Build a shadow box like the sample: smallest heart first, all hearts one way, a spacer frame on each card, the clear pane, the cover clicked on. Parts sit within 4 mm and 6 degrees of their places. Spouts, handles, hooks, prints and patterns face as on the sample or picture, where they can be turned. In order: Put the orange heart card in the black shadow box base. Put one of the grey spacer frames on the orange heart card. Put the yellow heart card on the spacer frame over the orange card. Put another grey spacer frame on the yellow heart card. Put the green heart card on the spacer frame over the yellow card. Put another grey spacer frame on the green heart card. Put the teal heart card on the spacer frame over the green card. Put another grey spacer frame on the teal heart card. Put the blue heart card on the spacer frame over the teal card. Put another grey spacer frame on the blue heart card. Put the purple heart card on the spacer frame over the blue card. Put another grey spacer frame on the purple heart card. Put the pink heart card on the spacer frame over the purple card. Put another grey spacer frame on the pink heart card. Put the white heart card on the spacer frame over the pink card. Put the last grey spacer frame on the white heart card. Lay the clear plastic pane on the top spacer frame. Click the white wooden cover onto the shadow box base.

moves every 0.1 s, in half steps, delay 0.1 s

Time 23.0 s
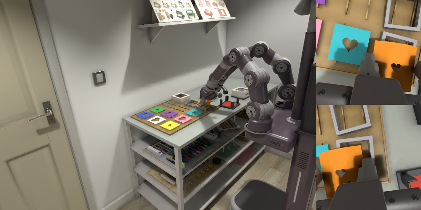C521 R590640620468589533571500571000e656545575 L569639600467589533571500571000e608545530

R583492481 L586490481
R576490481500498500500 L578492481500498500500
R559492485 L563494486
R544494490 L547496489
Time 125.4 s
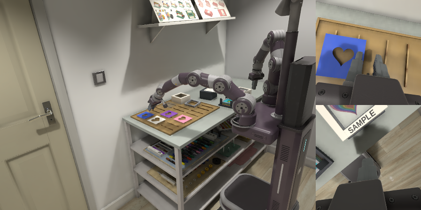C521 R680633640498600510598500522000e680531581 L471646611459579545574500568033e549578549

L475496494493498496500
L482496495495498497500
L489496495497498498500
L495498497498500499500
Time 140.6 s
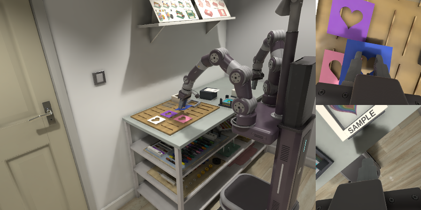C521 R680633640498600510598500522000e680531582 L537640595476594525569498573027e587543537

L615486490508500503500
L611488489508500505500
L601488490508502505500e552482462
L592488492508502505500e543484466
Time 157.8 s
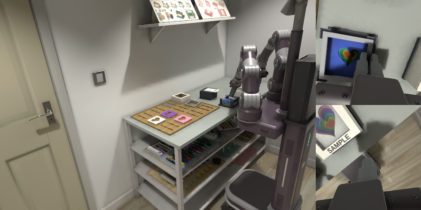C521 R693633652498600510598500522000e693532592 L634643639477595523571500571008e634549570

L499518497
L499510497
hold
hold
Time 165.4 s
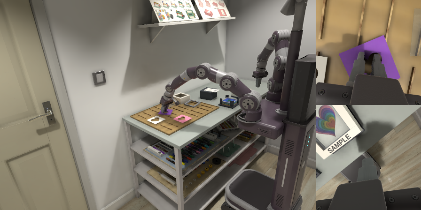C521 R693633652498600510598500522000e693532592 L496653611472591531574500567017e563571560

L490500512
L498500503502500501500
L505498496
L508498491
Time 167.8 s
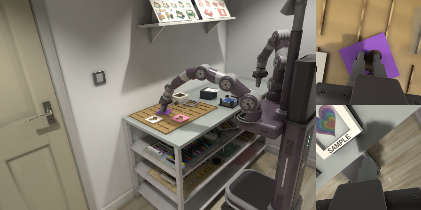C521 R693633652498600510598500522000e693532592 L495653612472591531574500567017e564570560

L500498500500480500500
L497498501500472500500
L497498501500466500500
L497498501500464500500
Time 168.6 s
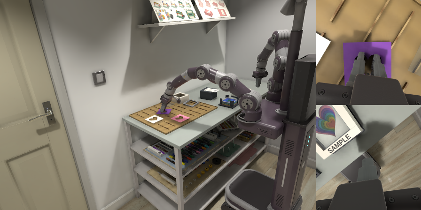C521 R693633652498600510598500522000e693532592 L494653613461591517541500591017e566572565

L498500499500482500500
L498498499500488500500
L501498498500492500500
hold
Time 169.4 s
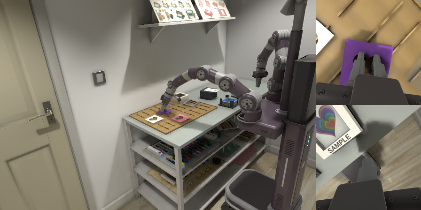C521 R693633652498600510598500522000e693532592 L494653613460591512528500596017e567573566

L501498498502500501517
hold
hold
hold
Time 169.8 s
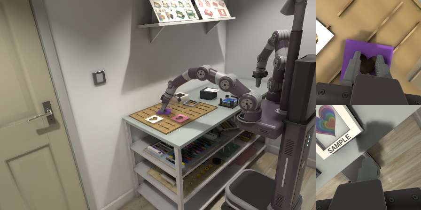C521 R693633652498600510598500522000e693532592 L494653613459591512528500596033e567573566

hold
hold
L501494498
L501488498
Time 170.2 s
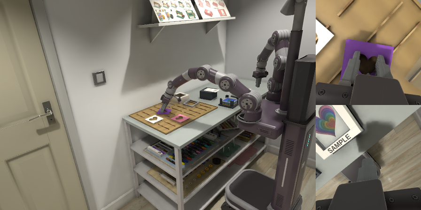C521 R693633652498600510598500522000e693532592 L494653613459591512528500596033e567573566

L501478498
L501472498
L501478498
hold
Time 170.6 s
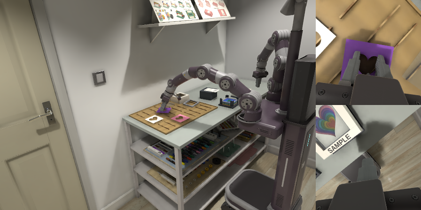C521 R693633652498600510598500522000e693532592 L494650613459590512528500596033e567571566

hold
hold
hold
hold
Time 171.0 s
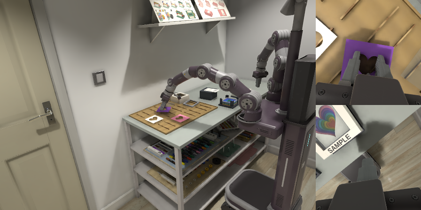C521 R693633652498600510598500522000e693532592 L494649613459591512528500596033e567571565

hold
hold
hold
L514494500500502500500
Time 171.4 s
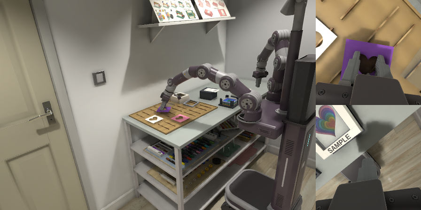C521 R693633652498600510598500522000e693532592 L494649613459591512528500596033e567571565

L532490501
L561486505500506500500
L586486507500510500500
L603486508500512500500
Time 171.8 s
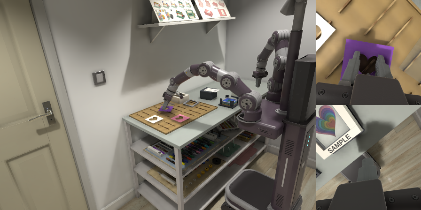C521 R693633652498600510598500522000e693532592 L500647614459590513530500595033e571566565

L611488508498512499500
L614488510499512497500
L614488510499512497500
L615490509499512497500
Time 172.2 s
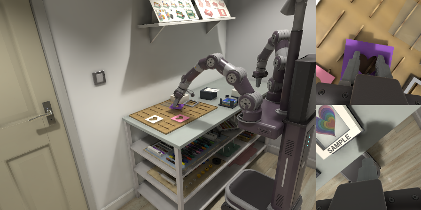C521 R693633652498600510598500522000e693532592 L522645616460590516538500592033e584555564

L617490510499512497500
L617488510501512498500
L615488509500514500500
L615490509498514499500
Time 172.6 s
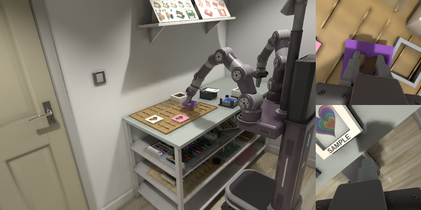C521 R693633652498600510598500522000e693532593 L548643619462590520547500588033e599546561

L615490509499512497500
L615490509499512497500e550478492
L615490509499512497500e550482492
L612490509498514499500e548486492
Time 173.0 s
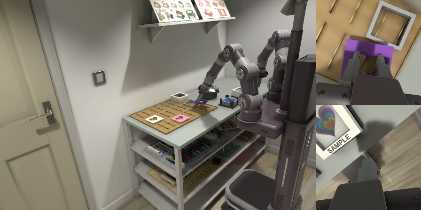C521 R693633652498600510598500522000e693532593 L569641621464590523554500584033e608543559

L610492510498514499500e546492491
L608490509501512498500e545492493
L608490509501512498500e542494493
L608490509499512497500e541496495
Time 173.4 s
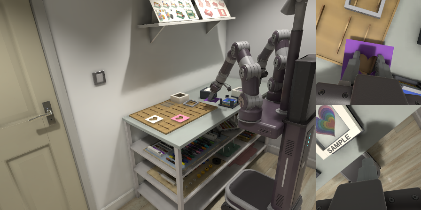C521 R693633652498600510598500522000e693532593 L592639623466590526561501579033e618541557

L605490510499512497500e540498497
L596490509501510498500e536500499
L583492507501510498500e532500501
L563494504
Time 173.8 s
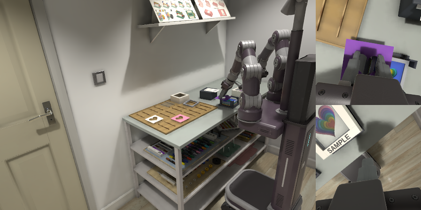C521 R693633652498600510598500522000e693532593 L615637625468590529568500573033e627540556

L546494503498506499500
L528496504
L518498502
hold
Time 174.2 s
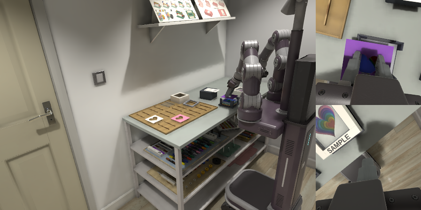C521 R693633652498600510598500522000e693532593 L623636626469591529570501571033e630540557

hold
hold
hold
hold
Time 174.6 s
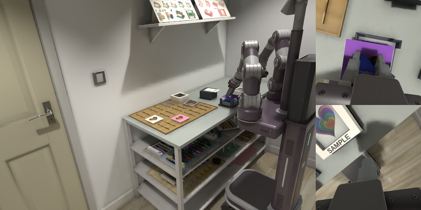C521 R693633652498600510598500522000e693532593 L625636626470591529570501571033e630541557

L497500498
hold
hold
hold
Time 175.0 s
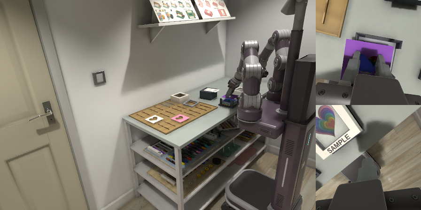C521 R693633652498600510598500522000e693532593 L624636626470591529570501571033e630541557

L501500510
L504502524502502501500
L505512529
L506522525
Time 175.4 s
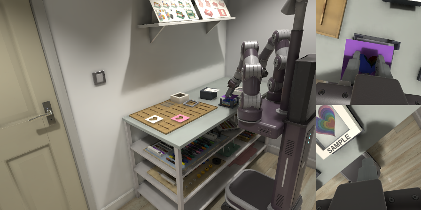C521 R693633652498600510598500522000e693532593 L625637630469590530571501571033e631542560

L503526514
L502524504
L501524498
L499524497
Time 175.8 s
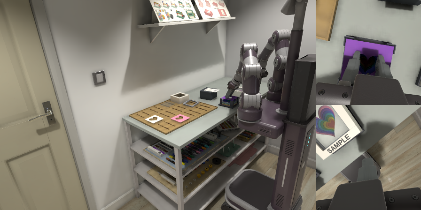C521 R693633652498600510598500522000e693532593 L626642632469590530571501571033e632546564

L499518497
L499512497
hold
hold
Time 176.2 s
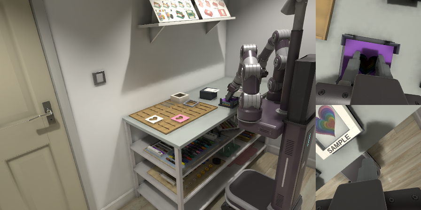C521 R693633652498600510598500522000e693532593 L626646632469590530571501570033e632547565

hold
L498498499500500500494
hold
hold
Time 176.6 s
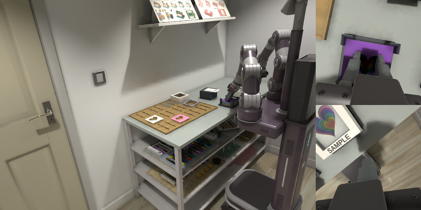C521 R693633652498600510598500522000e693532593 L626646632469590530571501570027e632547565

hold
hold
hold
hold
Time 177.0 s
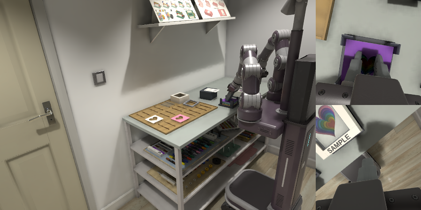C521 R693633652498600510598500522000e693532593 L625646632469590530571501570027e632547566

L499496497500500500492
L499484497
L499470497
L496462500
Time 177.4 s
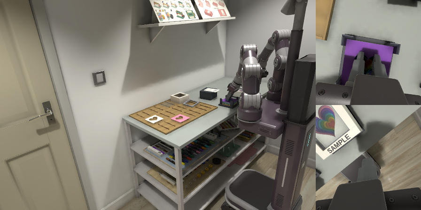C521 R693633652498600510598500522000e693532593 L625644632469590530571501570019e632546564

L487460501
L466468509498500496500
L442480513496498495500
L420494518494498494500
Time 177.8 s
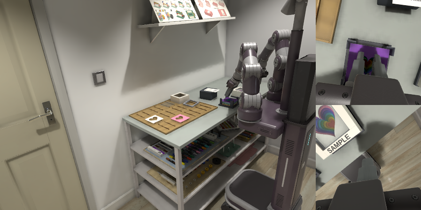C521 R693633652498600510598500522000e693532593 L621637634471591529571500570019e628543563

L408502522494498494500
L401508525493498493500
L398512523493498493500
L396514522493498493500
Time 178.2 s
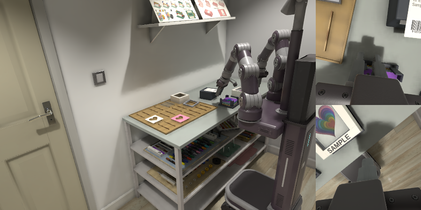C521 R693633652498600510598500522000e693532593 L605638638475594524570500571019e621545567

L395514524494496494500
L395516524494496494500
L397514525494498494500
L408514522494498494500
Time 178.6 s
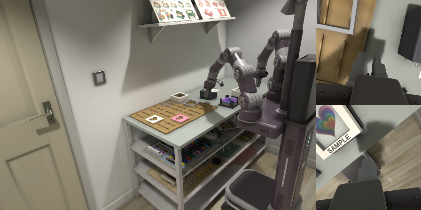C521 R693633652498600510598500522000e693532593 L583641643480596519569500573019e609551574

L423512518496498495500
L442508513498498496500
L459504509
L473502505498500499500
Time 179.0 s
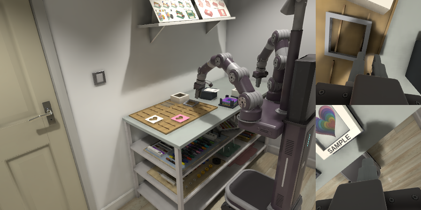C521 R693633652498600510598500522000e693532593 L567644647484598515568500573019e599560579

L485500502
L493500500
hold
hold
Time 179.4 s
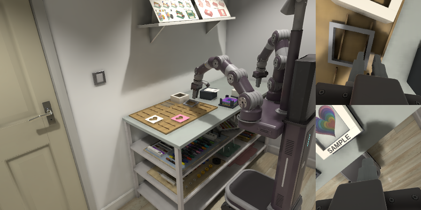C521 R693633652498600510598500522000e693532593 L563644648485598514568500573019e597562581

L499498497
hold
L494498494
L487498487
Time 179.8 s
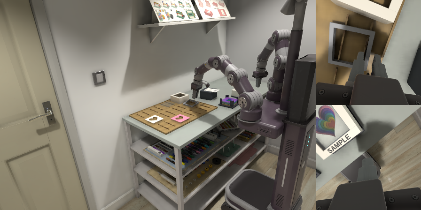C521 R693633652498600510598500522000e693532593 L563644648485598514568500573019e597562581

L471498475
L451498462500502500500
L442498454
L445498456500502500500
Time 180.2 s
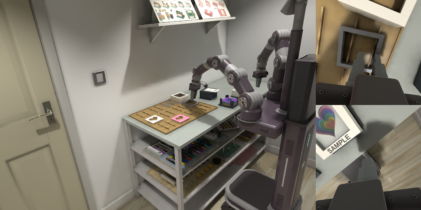C521 R693633652498600510598500522000e693532593 L557644644485598514568500573019e594561578

L456498465500502500500
L468500473
L477500481
L485498486
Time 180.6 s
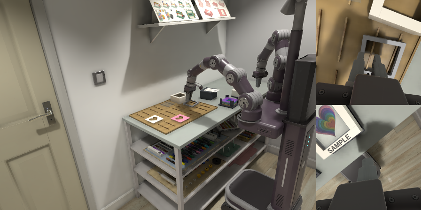C521 R693633652498600510598500522000e693532593 L547645636486598515569500572019e588560574

L491498492
hold
hold
hold
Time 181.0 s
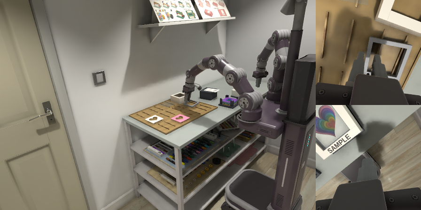C521 R693633652498600510598500522000e693532593 L545645635485598514569500572019e588560574

L501498498500502500500
hold
L499500497504500500500
L500504496508500498500
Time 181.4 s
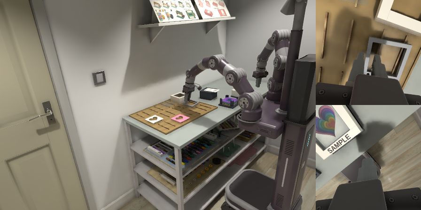C521 R693633652498600510598500522000e693532593 L545645635485598514570500572019e588560574

L502512497511500497500
L502520497514500497500
L500522496511500497500
L499522497
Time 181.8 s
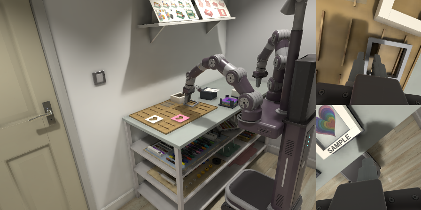C521 R693633652498600510598500522000e693532593 L545647635487597521570494571019e587559572

L501520498
L501514498
hold
hold
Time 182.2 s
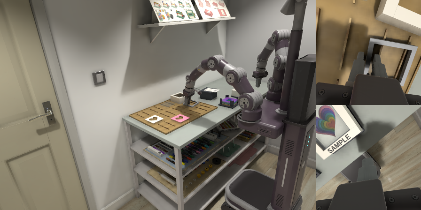C521 R693633652498600510598500522000e693532593 L545652634487596524570492571019e586560572

hold
L501498498
hold
L503498499
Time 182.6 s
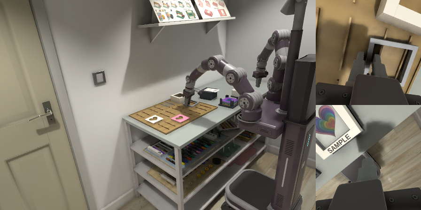C521 R693633652498600510598500522000e693532593 L545652634487596524570492571019e586560572

hold
hold
hold
L501498498500500500489
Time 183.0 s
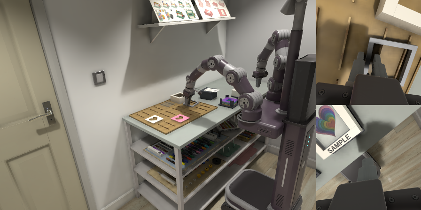C521 R693633652498600510598500522000e693532593 L545652634487596524570492571019e586560572

hold
hold
hold
hold
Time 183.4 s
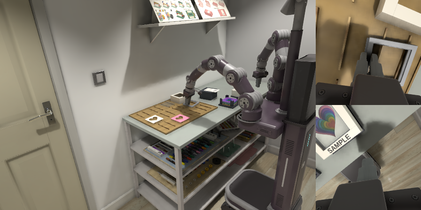C521 R693633652498600510598500522000e693532593 L545652635487596524570492571009e586560572

L499498497502500501497
L499498497502500501506
L501494498
L501488498
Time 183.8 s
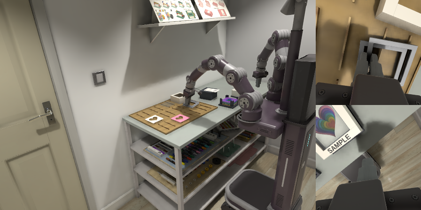C521 R693633652498600510598500522000e693532593 L545652634487596524570492571008e586560572

L501478498
L501472498
L501478498
hold
